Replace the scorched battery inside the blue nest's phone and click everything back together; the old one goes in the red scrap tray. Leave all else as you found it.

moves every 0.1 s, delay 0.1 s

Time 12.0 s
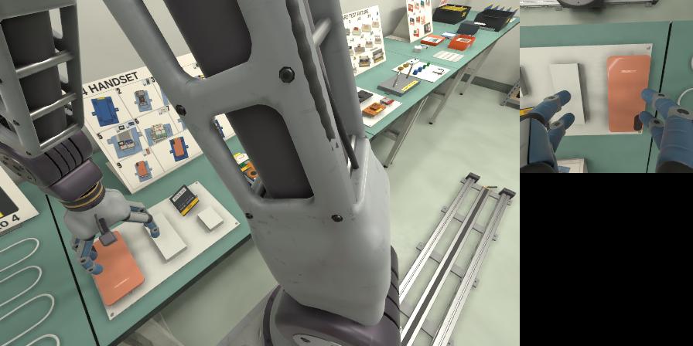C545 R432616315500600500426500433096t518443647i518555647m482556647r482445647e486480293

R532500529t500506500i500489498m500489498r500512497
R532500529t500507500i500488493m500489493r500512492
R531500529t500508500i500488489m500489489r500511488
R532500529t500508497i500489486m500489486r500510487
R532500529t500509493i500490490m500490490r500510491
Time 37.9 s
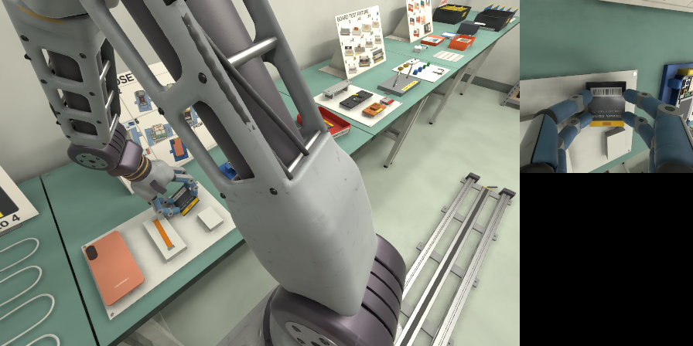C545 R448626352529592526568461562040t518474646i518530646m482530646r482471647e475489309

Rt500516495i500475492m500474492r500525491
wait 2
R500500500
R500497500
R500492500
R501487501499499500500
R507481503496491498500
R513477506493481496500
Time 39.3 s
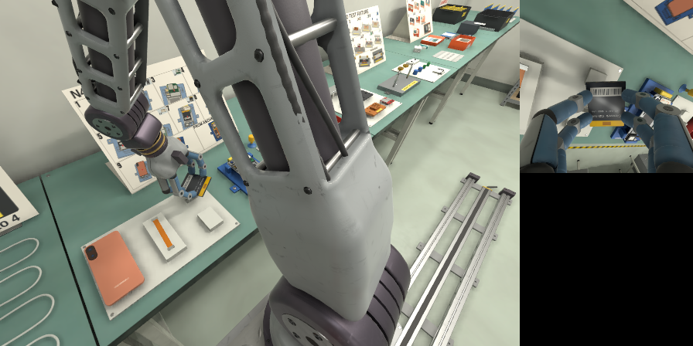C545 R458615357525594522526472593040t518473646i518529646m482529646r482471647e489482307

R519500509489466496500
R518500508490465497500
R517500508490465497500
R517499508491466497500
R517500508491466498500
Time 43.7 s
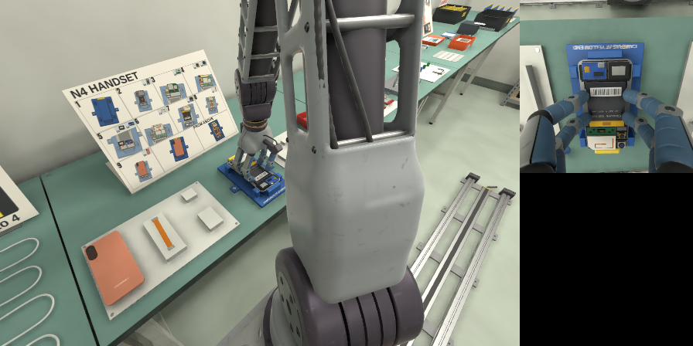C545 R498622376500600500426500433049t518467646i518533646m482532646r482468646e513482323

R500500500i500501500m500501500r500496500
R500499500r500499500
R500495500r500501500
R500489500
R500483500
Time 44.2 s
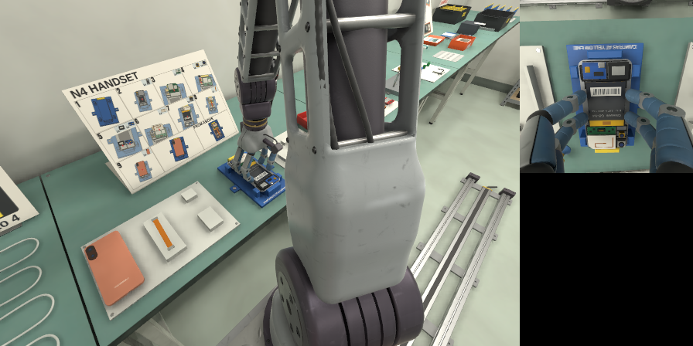C545 R498621376500600500426500433053t518465647i518535646m482535647r482464647e513482323

R500481500
R500487500
hold
hold
hold
Rt500498501i500502501m500502501r500498501
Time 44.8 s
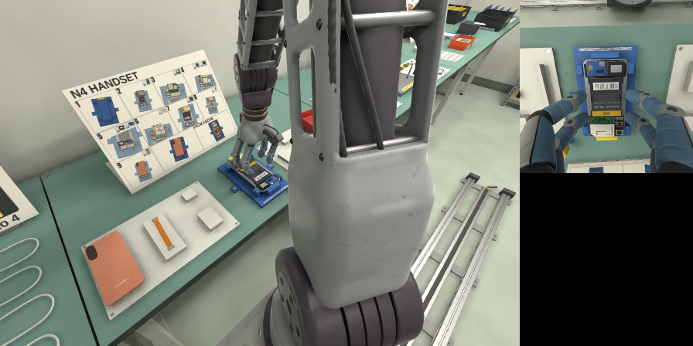C545 R498615376500600500426500433053t518465647i518535646m482535647r482465647e514479317

Rt500489503i500511503m500511503r500489503
Rt500477503i500525503m500525503r500475503
Rt500471500i500533500m500533500r500467500
Rt500474497i500528497m500528497r500472497
Rt500482496
Rm500507498
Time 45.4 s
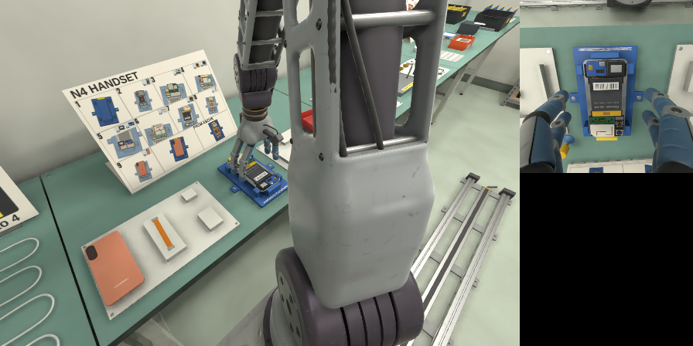C545 R498615376500600500426499433108t518439650i518563649m482563650r482437650e514479318

hold
hold
R498500499t500508500i500498500m500498500r500502500
R496500497t500512501i500494500m500494500r500506500
R494500494t500512500i500491500m500491500r500509500
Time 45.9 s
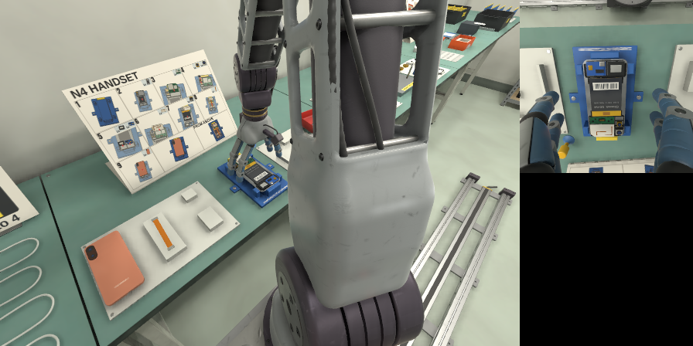C545 R498615376500600500426499433126t518427647i518573647m482573647r482427647e514479317

R491500492t500509500i500490500m500490500r500510500
R488501489500501500500t500506499i500490499m500490499r500510499
R485501487t500505500i500489500m500490500r500510500
R481500484t500504500i500489500m500490500r500510500
R478500482t500505500i500489500m500489500r500510500
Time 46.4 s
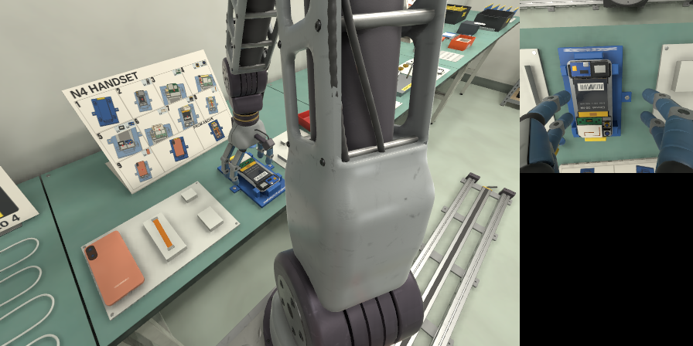C545 R493615371500600500425500433101t518442647i518559647m482559647r482441647e512479315

R476501479500501500500t500506500i500489499m500489500r500510500
R475501478t500507500i500489494m500489496r500510497
R474501478500501501500t500508500i500489489m500489491r500511492
R474501478t500508498i500489486m500489487r500511488
R474501478500501500500t500508494i500490489m500490487r500510486
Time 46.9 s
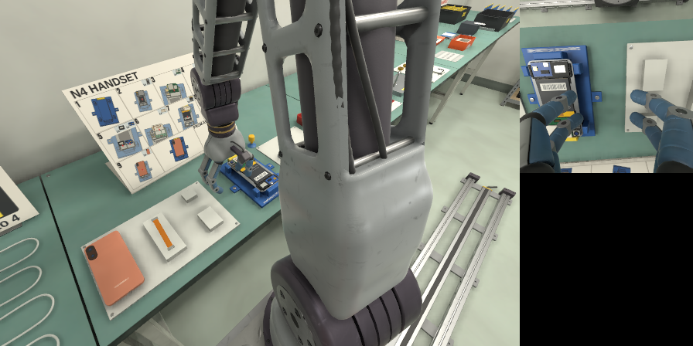C545 R479615359500600500424500434071t518452647i518539641m482540643r482459644e507477309

R475500478500501500500t500508491i500490494m500490492r500510491
R475500478t500509488i500490498m500490496r500510495
R474501478500501501500t500509490i500489500m500490500r500510499
R474502478t500509493i500495500m500495500
R475501478499501500500t500508497i500495500m500495500r500505500
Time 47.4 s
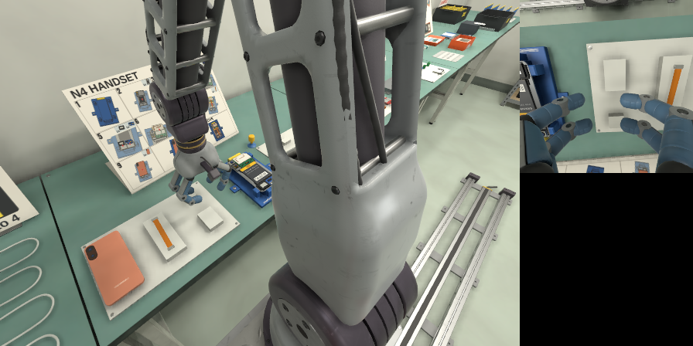C545 R465616347500600501423501436040t518467634i518523631m482525631r482475631e502477304

R475501478499501500500t500507499i500497500m500495500r500505500
R474501478500501501500t500506500
R474501478500501501500t500506500
R475503479t500505500
R478509481499501500500t500500499i500499500
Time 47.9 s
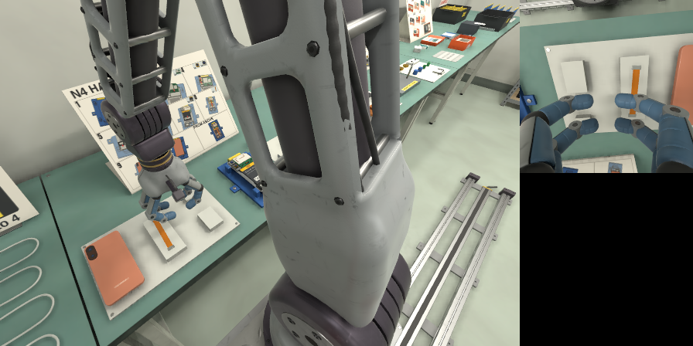C545 R451616335500600501422501437024t518478631i518518631m482518631r482482631e496478300

R482515484t500502499i500495498m500495498r500505498
R487519489t500501500i500500499m500500499r500500499
R493519494t500503501i500501500m500501500r500499500
R497517497
R499514499t500501500
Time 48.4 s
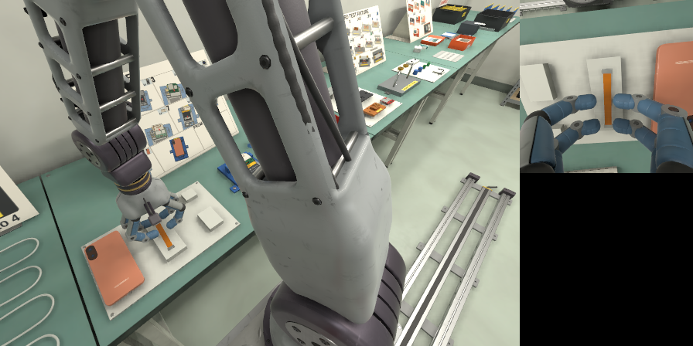C545 R443624328501600500422501438019t518481630i518517630m482517630r482483630e486481302

R500510500
R500506500
hold
hold
hold
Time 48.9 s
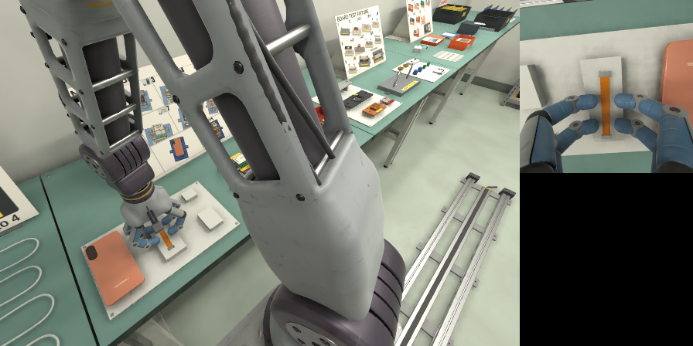C545 R443629327500600500422500438019t518482630i518518630m482518631r482482630e482484304

R500501500
R500502500500501501500
R500503500
R500503500
hold
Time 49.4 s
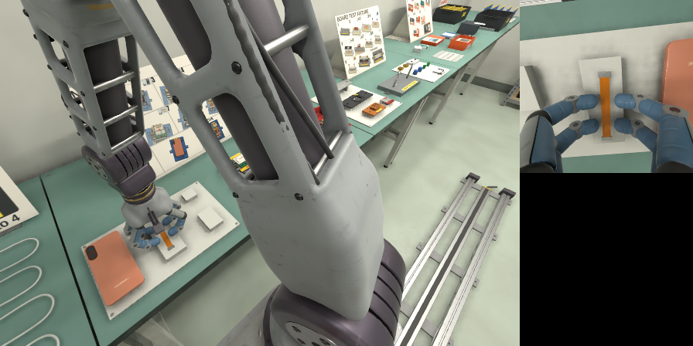C545 R443630327500600500421500439019t518482630i518518630m482518631r482482630e482484304

R500501500
Rt500503500i500497500m500497500r500503500
Rt500505500i500495500m500495500r500505500
hold
Rt500503500i500495500m500495500r500505500
Rt500503500
Rt500499500i500499500m500499500r500501500
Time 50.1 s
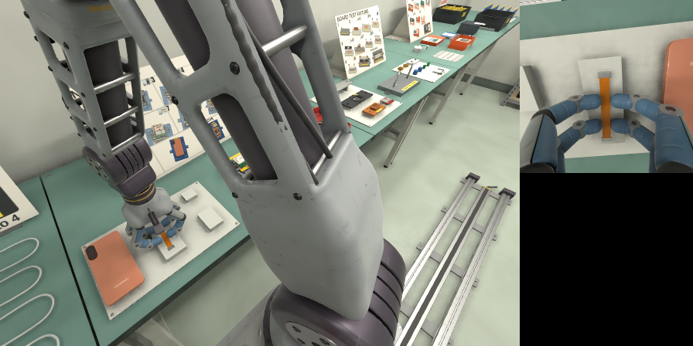C545 R443630327499600500421500439010t518487630i518513630m482513630r482487630e481484304

Rt500501499i500496498m500496498r500504498
Rt500502499i500495498m500495498r500505498
Rm500495498
hold
hold
R500499500
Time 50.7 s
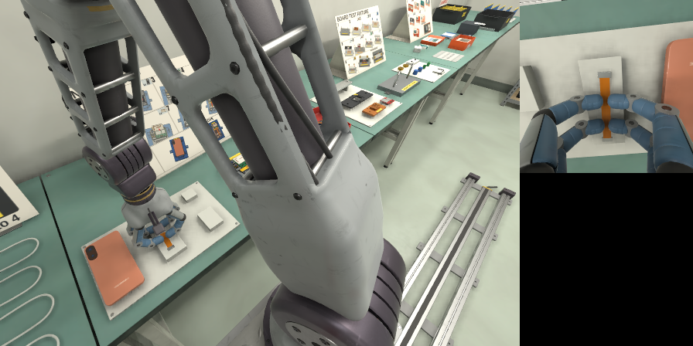C545 R443630327499600500421500439005t518489629i518510629m482510630r482489630e481484304

R500498500r500504498
R500494501
R500489501
R503480503
R508474507
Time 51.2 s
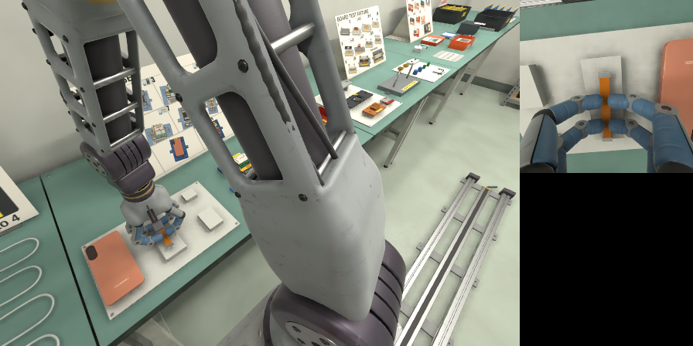C545 R443628327499600500421500439004t518489630i518510630m482510630r482489630e484483303

R520476517500499499500
R531483527
R537491533500499500500
R539497535500499500500
R540501535500499499500
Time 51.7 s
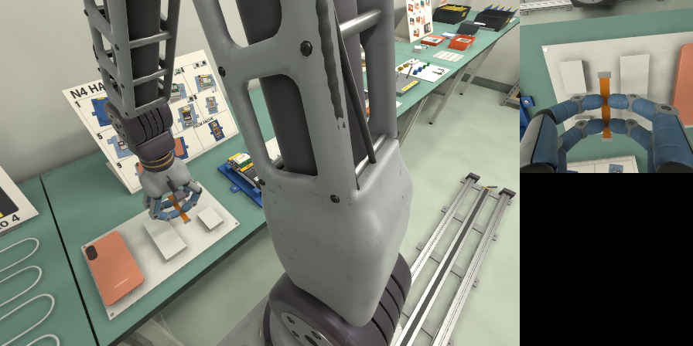C545 R455617338499600500422499437004t518489630i518510630m482510630r482489630e497478302

R541501535501498499500
R541500535501498499500
R541500535
R540501535500499499500
R540501535500498499500
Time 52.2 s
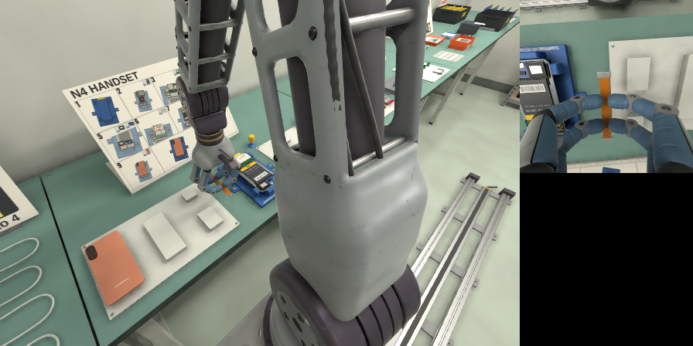C545 R476617357499600500424499436004t518489630i518510630m482510630r482489630e506478310

R539501535
R537502533501499499500
R530509526
R522514519
R512515511
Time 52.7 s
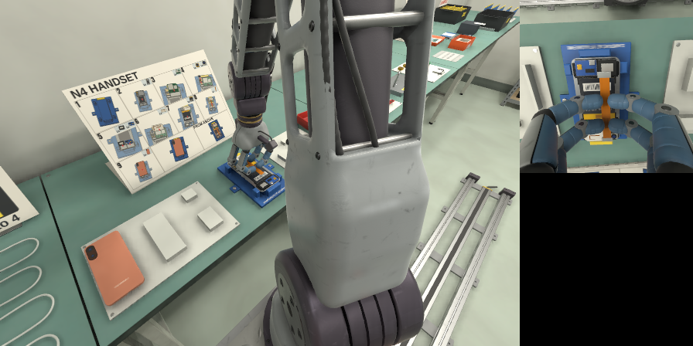C545 R496619375499600500425499434004t518489630i518510630m482510630r482489630e513481320

R504511504
R500506500
R500502500
hold
hold
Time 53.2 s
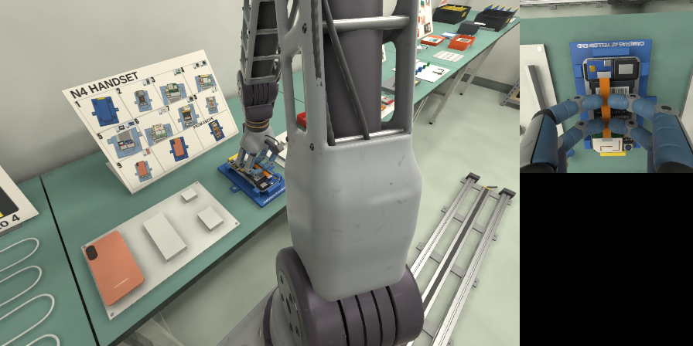C545 R499624378500600500425500434004t518489630i518510630m482510630r482489630e513483326

R500503499
R500506499
R500506500
R500505500
R500504500
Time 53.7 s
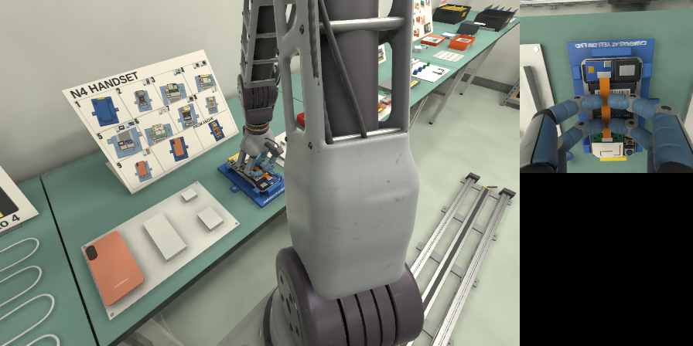C545 R499626378500600500425500434004t518489630i518510630m482510630r482489630e512484327

R500504500
R500506500
R500507500
R500509500
R500509500
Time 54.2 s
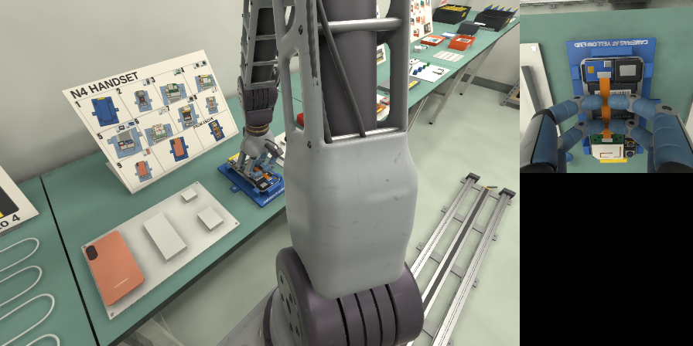C544 R497619378500600501425500434004t518489629i518510629m482510629r482489629e510477328

R500510500
R500509499
R500506499
R500503499
R500501500
R500499500
hold
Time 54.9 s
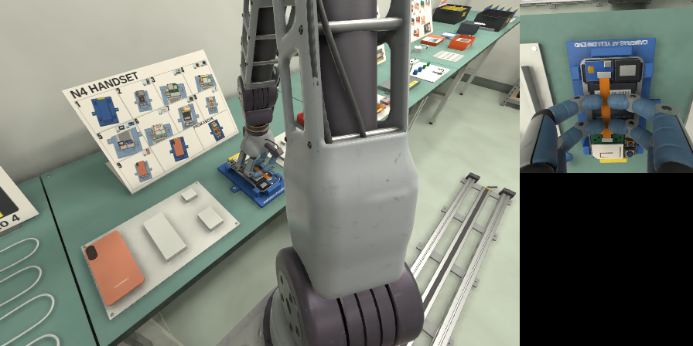C545 R499626378500600500425500434004t518489629i518509629m482510629r482489629e512484328

R500500500
R500500500
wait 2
R500499500
R501498500
R501497500
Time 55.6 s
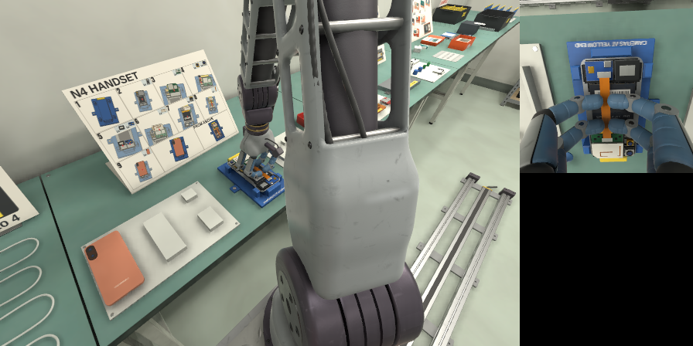C545 R499626378500600500425500434004t518489629i518509630m482510630r482489630e512484327

R500497500
R500498500
hold
hold
R500501500
R499503500
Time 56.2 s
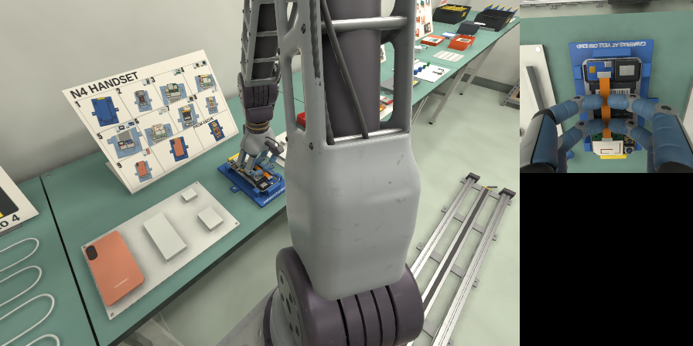C545 R499625378500600500425500434004t518489629i518509630m482510630r482490630e513484326

R499504500
R500503500
R500503500
R500504500
R500506500
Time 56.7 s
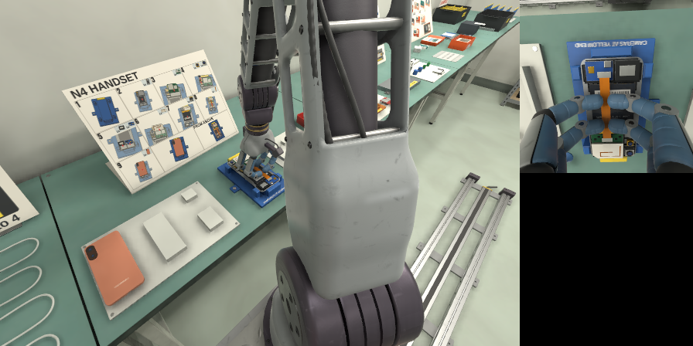C545 R499626378500600500425500434004t518489629i518509629m482510629r482489630e512484327

R500508500
R500510500499500500500
R500511499
hold
hold
R500507499
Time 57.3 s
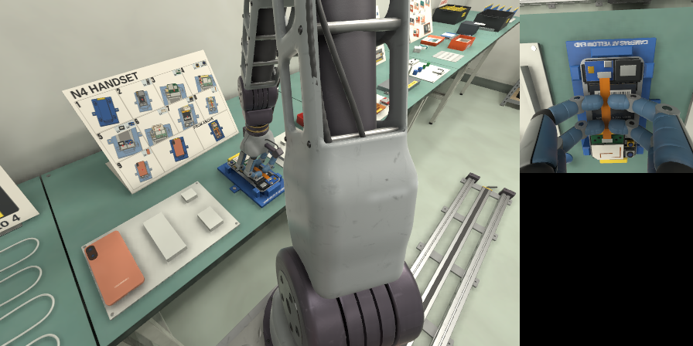C544 R497619378500600500425500434004t518489628i518510628m482510628r482489629e510477328

R500503499
R500501499
R500499500
R500499500
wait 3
R501499499m500497498r500503498
R501500499501500500500t500501500i500499500m500499500r500501500
Rt500499500i500501500m500501500r500499500
hold
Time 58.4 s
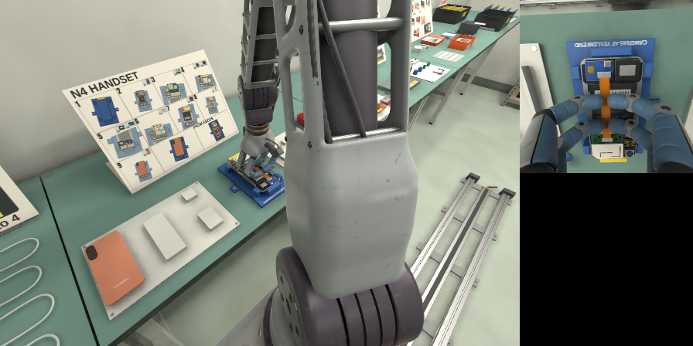C545 R499626378500600500425500434004t518489630i518509630m482510630r482489630e512484327

Rt500498500i500502500m500502500r500498500
hold
Rt500495500i500505500m500505500r500495500
Rt500492501i500509501m500508501r500492501
Rt500492501i500511501m500510501r500490501
Rt500495501m500508501
R500500500t500500501i500504501m500504501r500498501
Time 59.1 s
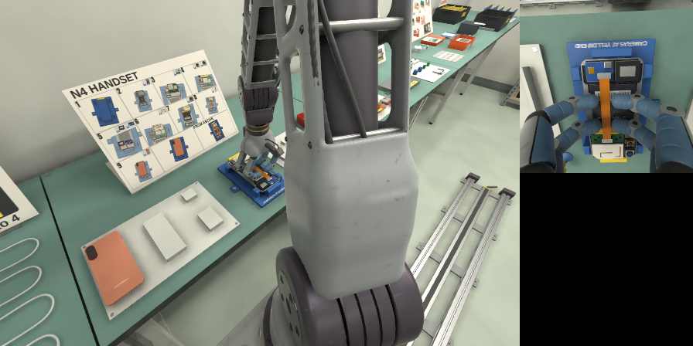C545 R499626378500600500425500434018t518482630i518516630m482516630r482483630e512484327

R500499500r500501501
R500497500t500502500m500500501r500502500
R500492500t500503499i500498499m500498499r500502499
R500487500t500505498i500495497m500494497r500505497
R500483500t500499500i500500501m500499500r500501500
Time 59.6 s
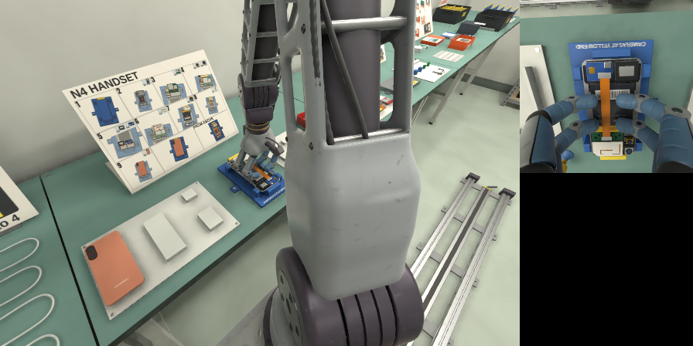C545 R499624377500600500425500434021t518483630i518520630m482519631r482482630e513483326

R500481500t500500499i500498500m500498500r500503500
R500487500t500498502i500500502m500501502r500498502
Rt500499501
hold
R500500500r500499500
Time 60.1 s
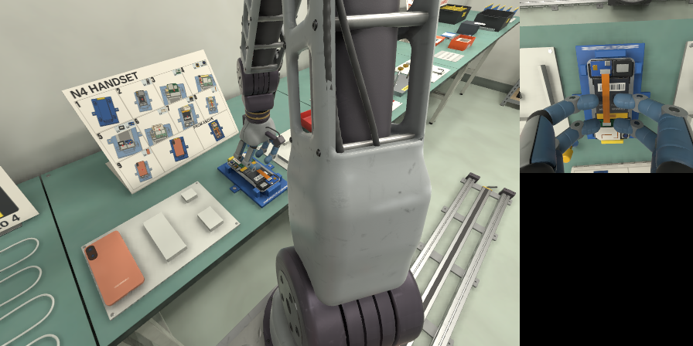C545 R499617377500600501425500434018t518483631i518517631m482517631r482483631e514481320

hold
R500503500
R500507500
R500513500
R500515500499500500500
R500513501
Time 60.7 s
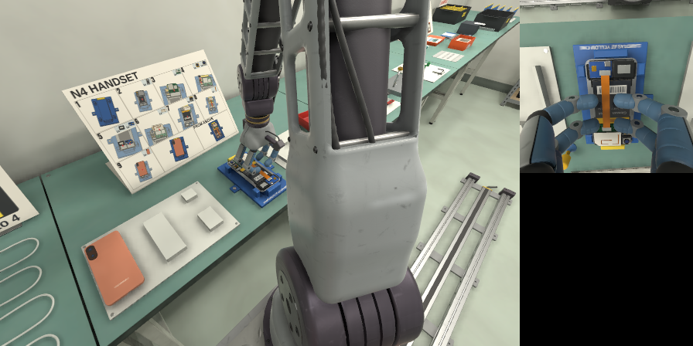C545 R499621378500600500425500434018t518483631i518517631m482517631r482483631e514482323

R500509501
hold
hold
hold
Rt500504500i500496500m500496500r500504500
Rt500505500i500495500m500495500r500505500
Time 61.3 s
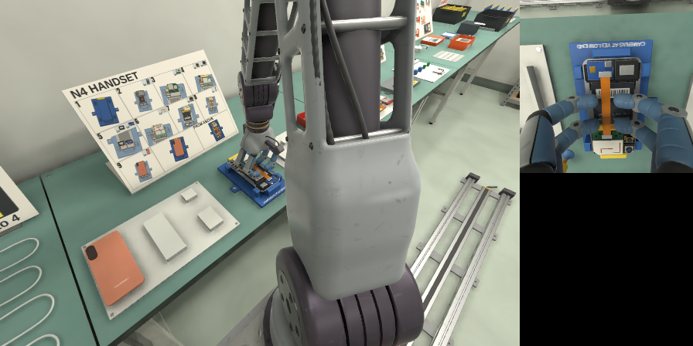C545 R499624378500600499425500434018t518483631i518517631m482517631r482483631e513484326

Rt500505500i500495500m500495500r500505500
Rt500504500i500495500m500495500r500505500
Rt500503500i500495500m500495500r500505500
Rt500503500i500495500m500495500r500505500
Rt500503500i500494500m500494500r500505500
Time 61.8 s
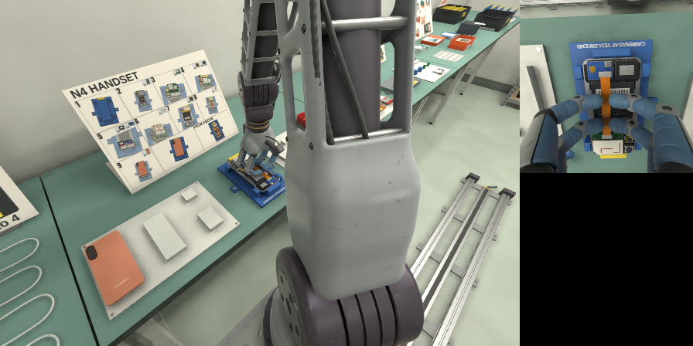C545 R499624378500600499425500434005t518489631i518510631m482510631r482489631e513484326

Rt500504500r500505500
R500501500t500504500
R500502500t500500499i500498499m500498499r500502499
R500503500t500502498i500495497m500494497r500505497
R500503500
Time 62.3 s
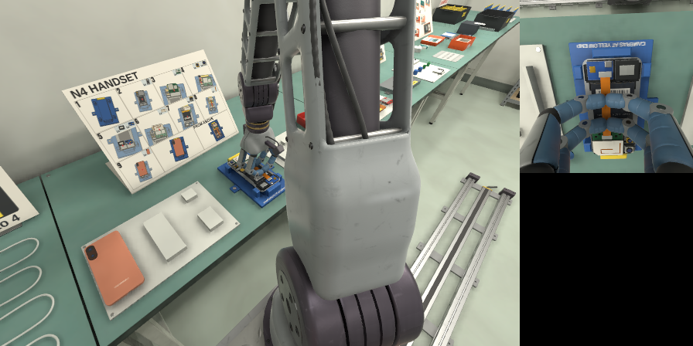C545 R499625378500600499425500434000t518493631i518506632m482507632r482493632e513484327

R500503500
R500504500t500503499i500495498m500494497r500506497
R500504500t500505497i500492495m500491494r500509495
R500504500t500506497i500491495m500490494r500510495
hold
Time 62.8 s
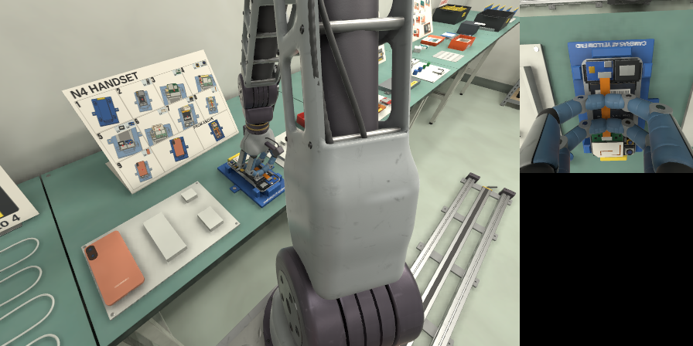C544 R497618378500600500425500434000t518493630i518505630m482506631r482494630e511477327

hold
R500504500500499499500
hold
R500505500500499500500
R500507500
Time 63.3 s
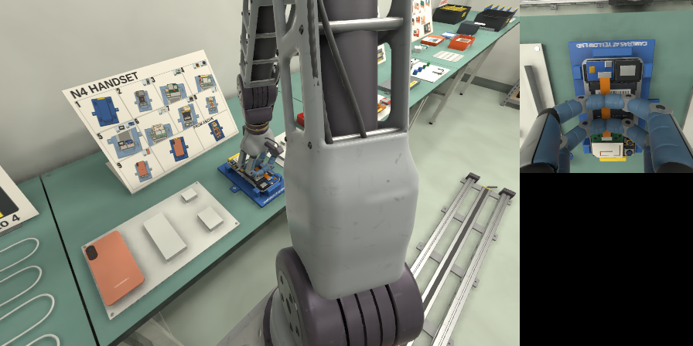C545 R499626378501600500426500433000t518493630i518505630m482506630r482494630e512484327

R500508500
R501509500
R501510500
R500511500
R500511500r500509496
hold
R500507500
R500503500
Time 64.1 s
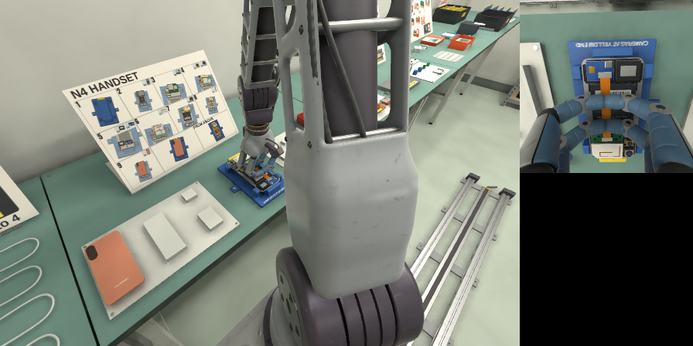C544 R497618378500600500426500433000t518494629i518504629m482506629r482494629e510477328

R500494500m500490496
R501485500
R501479500t500505497m500490495
R500481500
R500489500
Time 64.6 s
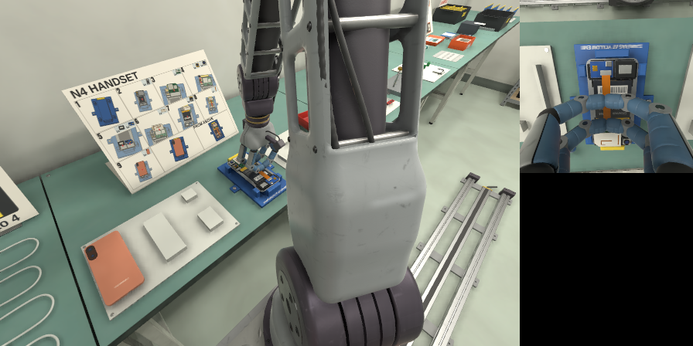C545 R500619378500600500426500433000t518493630i518504630m482505631r482494631e514482323

hold
R500500500
hold
Rt500503498i500494497m500493496r500507496
R500501500t500499499i500500499m500498498r500502498
R500502500t500492500i500509500m500508499r500493499
R500504500t500488501i500515500m500514500r500487500
R500505500m500513500
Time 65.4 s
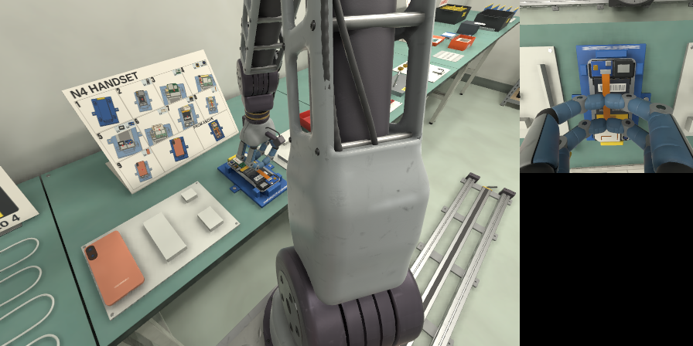C545 R499618378500600500426500433000t518491630i518506630m482507630r482493630e514481321

R500507500
R500508500t500499500m500503500
R499509500i500501500
R499509500i500499500m500499500
R500508500i500499500
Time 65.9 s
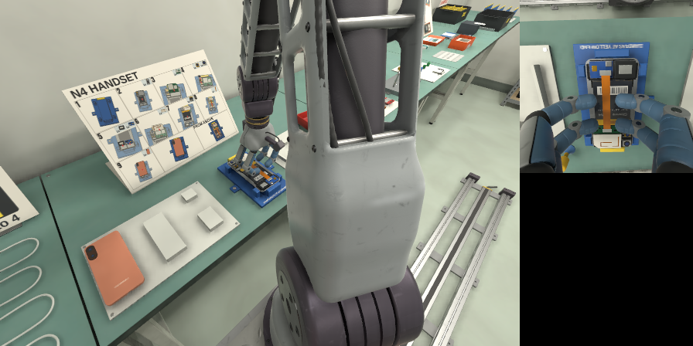C545 R499622378500600500426500433022t518481631i518519630m482519631r482481631e513483324

R500506500r500501500
R500504500
R500502500
hold
hold
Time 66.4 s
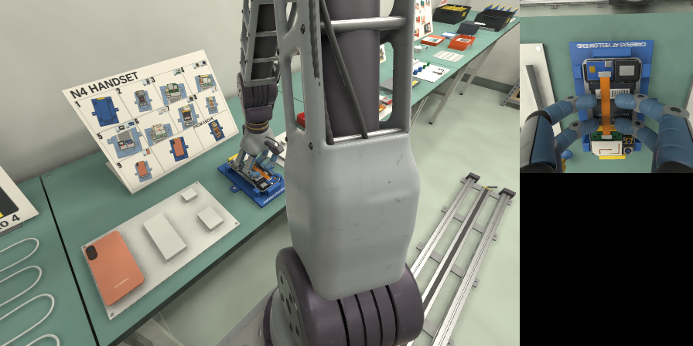C545 R499625378500600500426500433021t518481631i518518630m482518630r482482631e513484326

R500502500t500501500
R500504500
R500504500
R500503500
R500503500
hold
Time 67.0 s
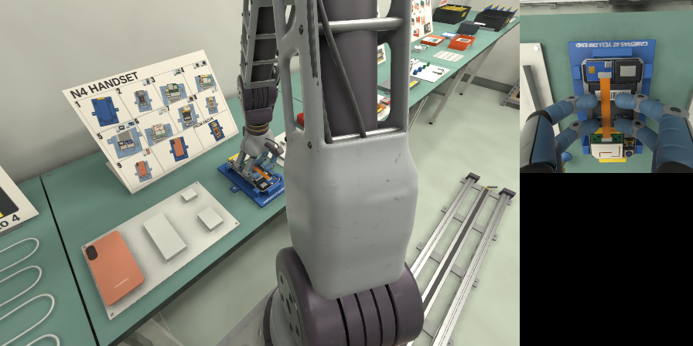C545 R499626378500600500426500433020t518482631i518518630m482518630r482482630e512484328

R500502500500500501500t500503500i500497500m500497500r500503500
R500501500t500504500i500496500m500496500r500505500
Rt500504500i500496500m500496500
Rt500503500i500496500m500496500r500505500
Rt500503501i500496501m500496501r500504501
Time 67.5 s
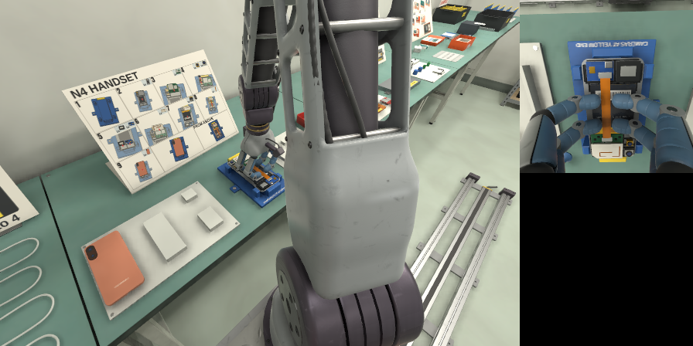C545 R499626378500600500426500433012t518486630i518515630m482514630r482486630e513484327

Ri500496501m500496501
R500502500t500503500r500500501
Rt500500499i500497498m500497498r500504498
R499502500t500504496i500492494m500492494r500509494
R499501500t500506495i500488492m500488492r500513492
Ri500489493
hold
hold
R500499500
hold
R500498500
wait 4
R500499500
Rt500505497i500491495m500491495r500510494
R500500500t500502499i500497498m500497498r500504498
Rt500499500i500501500m500501500r500499500
hold
Rt500498500
Rt500498500i500502500m500502500r500498500
Rt500497500i500504500m500504500r500496500
Rt500494500i500507500m500507500r500493500
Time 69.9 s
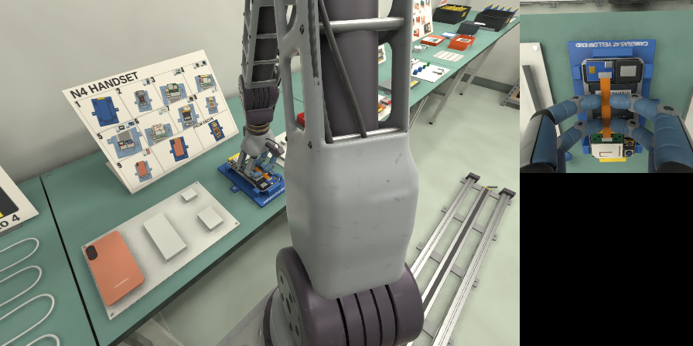C545 R499626378499600500426500433009t518487630i518512630m482512630r482487630e513484327

hold
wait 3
Rt500500501
hold
hold
R499499500
